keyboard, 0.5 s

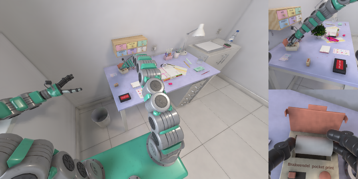R -152 675 960, -49 64 59, 70 -12 71, 48, tips 0 -34 146, 12 28 146, -12 35 147. L -409 439 438, 74 7 67, 67 9 -74, 126, tips 0 75 145, 12 -74 147, -12 -74 147. Camera 738, 0 76 65, 100 0 0

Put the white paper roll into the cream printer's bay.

R> f4 z10 thumb 0 -7 0 index 0 8 0 middle 0 8 1
